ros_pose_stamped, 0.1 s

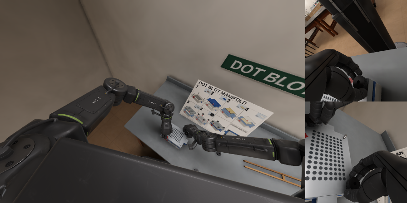R 361 -158 77, 1 -1 -100, 86 51 0, 22, tips 14 21 105, 21 55 106, 5 56 106, -8 34 48, -18 34 43. L 330 -11 78, 0 1 -100, 96 26 1, 23, tips 11 -21 105, 20 -57 105, 5 -56 105, -9 -35 47, -18 -35 43. Base. Camera 122 13 749, 54 12 -83, 22 -98 0
right_pose: {position: {x: 0.3610, y: -0.1584, z: 0.0772}, orientation: {x: 0.496, y: 0.869, z: -0.001, w: 0.004}}
right_gripper: {position: 0.0224}
right_thumb: {thumb_x: 0.0138, thumb_y: 0.0206, thumb_z: 0.1048}
right_index: {index_x: 0.0205, index_y: 0.0553, index_z: 0.1055}
right_middle: {middle_x: 0.0055, middle_y: 0.0560, middle_z: 0.1058}
right_ring: {ring_x: -0.0081, ring_y: 0.0345, ring_z: 0.0481}
right_little: {little_x: -0.0184, little_y: 0.0341, little_z: 0.0431}
left_pose: {position: {x: 0.3302, y: -0.0106, z: 0.0781}, orientation: {x: -0.607, y: -0.795, z: -0.004, w: 0.001}}
left_gripper: {position: 0.0230}
left_thumb: {thumb_x: 0.0109, thumb_y: -0.0205, thumb_z: 0.1046}
left_index: {index_x: 0.0198, index_y: -0.0566, index_z: 0.1050}
left_middle: {middle_x: 0.0053, middle_y: -0.0557, middle_z: 0.1049}
left_ring: {ring_x: -0.0088, ring_y: -0.0354, ring_z: 0.0473}
left_little: {little_x: -0.0184, little_y: -0.0353, little_z: 0.0427}
base: {forward: 0.0000, left: 0.0000, turn_left: 0.000}

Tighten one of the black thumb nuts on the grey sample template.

right_pose: {position: {x: 0.3618, y: -0.1580, z: 0.0776}, orientation: {x: 0.216, y: 0.976, z: 0.001, w: 0.003}}
right_gripper: {position: 0.0341}
right_thumb: {thumb_x: 0.0128, thumb_y: 0.0136, thumb_z: 0.1048}
right_index: {index_x: 0.0205, index_y: 0.0622, index_z: 0.1055}
right_middle: {middle_x: 0.0055, middle_y: 0.0611, middle_z: 0.1058}
right_ring: {ring_x: -0.0081, ring_y: 0.0344, ring_z: 0.0501}
right_little: {little_x: -0.0184, little_y: 0.0341, little_z: 0.0451}
left_pose: {position: {x: 0.3307, y: -0.0094, z: 0.0785}, orientation: {x: -0.340, y: -0.941, z: -0.001, w: -0.001}}
left_gripper: {position: 0.0326}
left_thumb: {thumb_x: 0.0129, thumb_y: -0.0155, thumb_z: 0.1046}
left_index: {index_x: 0.0198, index_y: -0.0616, index_z: 0.1050}
left_middle: {middle_x: 0.0053, middle_y: -0.0617, middle_z: 0.1049}
left_ring: {ring_x: -0.0088, ring_y: -0.0344, ring_z: 0.0513}
left_little: {little_x: -0.0184, little_y: -0.0353, little_z: 0.0447}
base: {forward: 0.0000, left: -0.0001, turn_left: 0.000}
